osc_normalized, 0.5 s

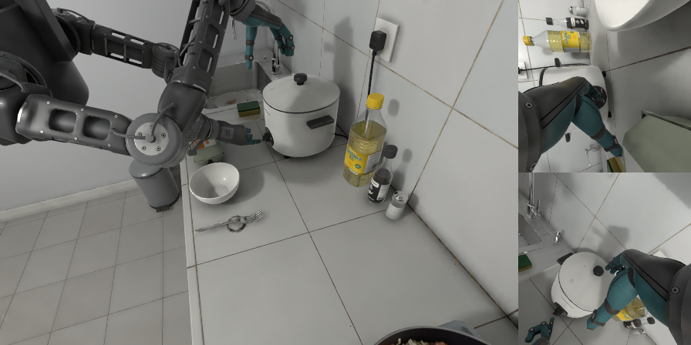R 622 -125 333, 4 -1 -100, 95 32 3, 96, tips 15 -13 123, 21 106 124, 4 106 125, -13 106 122. L 526 -79 55, 41 67 -62, -83 56 6, 71, tips 15 12 123, 14 -104 124, 6 -44 74, -10 -40 66. Camera 437 -827 606, 12 71 -69, 96 -26 -10

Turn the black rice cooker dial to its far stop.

[0.000, -0.002, 0.000, 0.000, 0.000, 0.000, -1.00, 0.000, 0.000, 0.000, 0.000, 0.000, 0.000, 0.000, 0.000, 0.000, 0.000, 0.000, 0.000, -0.193, 0.027, 0.475, 0.000, 0.000, 0.000, -0.49, 0.000, 0.000, 0.000, 0.004, -0.007, -0.002, 0.000, 0.000, 0.000, 0.000, 0.000, 0.000]
